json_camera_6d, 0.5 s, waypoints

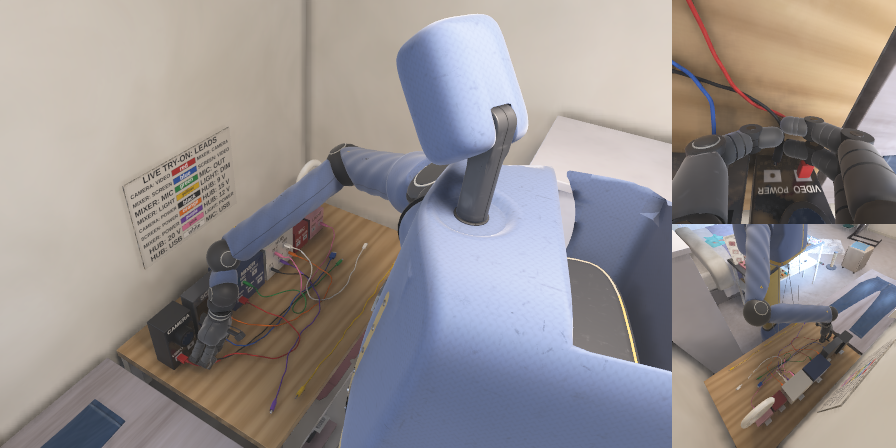R -368 390 1431, -28 80 53, -37 42 -83, 0, tips 0 -12 159, 15 5 159, -15 10 160. Base. Camera 1234, 4 -79 -61
{"arm": {"position": [-0.368, 0.390, 1.431], "rotation": [0.886, 0.428, -0.176, -0.368, 0.421, -0.829], "gripper": 0.000, "thumb": [0.000, -0.012, 0.159], "index": [0.015, 0.005, 0.159], "middle": [-0.015, 0.010, 0.160]}, "base": [0.000, 0.000, 0.000]}

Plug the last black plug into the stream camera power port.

{"arm": {"position": [-0.370, 0.390, 1.432], "rotation": [0.875, 0.445, -0.191, -0.389, 0.411, -0.825], "gripper": 0.000, "thumb": [0.000, -0.010, 0.157], "index": [0.015, 0.004, 0.159], "middle": [-0.015, 0.007, 0.159]}, "base": [0.000, 0.000, 0.000]}
